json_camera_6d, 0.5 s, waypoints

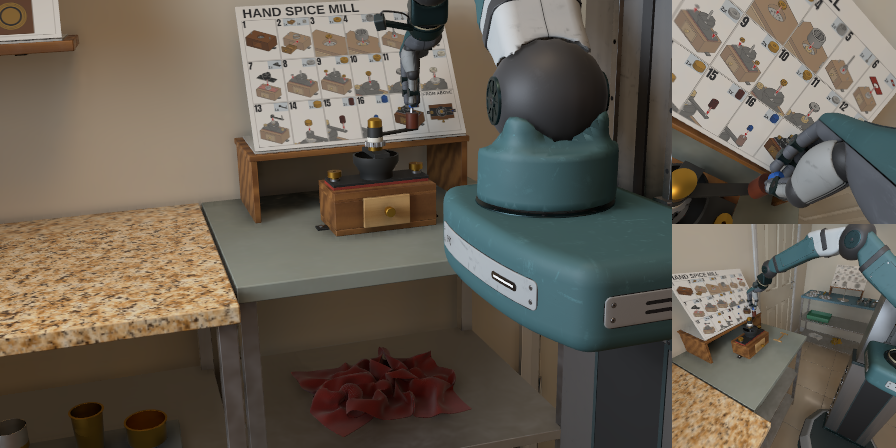R 141 -234 1538, 1 96 29, -4 -28 96, 7, tips 15 35 124, 22 56 125, 4 58 125. Base. Camera 1273, -5 -96 -28
{"arm": {"position": [0.141, -0.234, 1.538], "rotation": [-0.999, 0.025, -0.033, -0.039, -0.285, 0.958], "gripper": 0.007, "thumb": [0.015, 0.035, 0.124], "index": [0.022, 0.056, 0.125], "middle": [0.004, 0.058, 0.125]}, "base": [0.000, 0.000, 0.000]}

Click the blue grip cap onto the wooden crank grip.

{"arm": {"position": [0.140, -0.229, 1.540], "rotation": [-0.999, 0.024, -0.033, -0.039, -0.286, 0.958], "gripper": 0.000, "thumb": [0.016, 0.052, 0.119], "index": [0.020, 0.046, 0.121], "middle": [0.004, 0.051, 0.122]}, "base": [0.000, 0.000, 0.000]}
